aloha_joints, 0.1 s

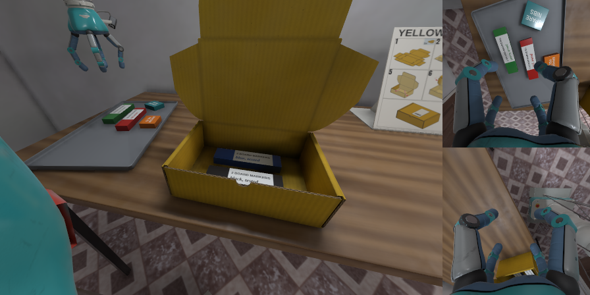R joints 93 60 -90 116 -84 75 117, 407 -198 924, 0 -1 -100, -72 70 0, 79, tips 0 -46 123, 46 0 123, 0 46 123, -46 0 123. L joints 67 113 -84 90 -69 74 -32, 316 656 953, -1 -1 -100, 94 -35 -1, 79, tips 0 46 123, 46 0 123, 0 -46 123, -47 0 123. Torso joints 414. Base. Head 40 36. Camera 144 56 1021, 62 52 -59, 64 -77 0
[1.168, 1.971, -1.467, 1.565, -1.204, 1.297, -0.556, 0.63, 0.000, 0.046, 0.123, 0.046, 0.000, 0.123, 0.000, -0.046, 0.123, -0.047, 0.000, 0.123, 1.632, 1.049, -1.566, 2.027, -1.458, 1.302, 2.047, 0.63, 0.000, -0.046, 0.123, 0.046, 0.000, 0.123, 0.000, 0.046, 0.123, -0.046, 0.000, 0.123, 0.414, 0.000, 0.000, 0.000, 0.693, 0.624]

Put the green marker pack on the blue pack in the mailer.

[1.100, 1.864, -1.512, 1.380, -1.172, 1.217, -0.541, 0.63, 0.000, 0.047, 0.123, 0.047, 0.000, 0.123, 0.000, -0.046, 0.123, -0.046, 0.000, 0.123, 1.632, 1.049, -1.566, 2.027, -1.458, 1.302, 2.047, 0.63, 0.000, -0.047, 0.123, 0.047, 0.000, 0.123, 0.000, 0.046, 0.123, -0.046, 0.000, 0.123, 0.414, 0.000, 0.000, 0.001, 0.691, 0.624]
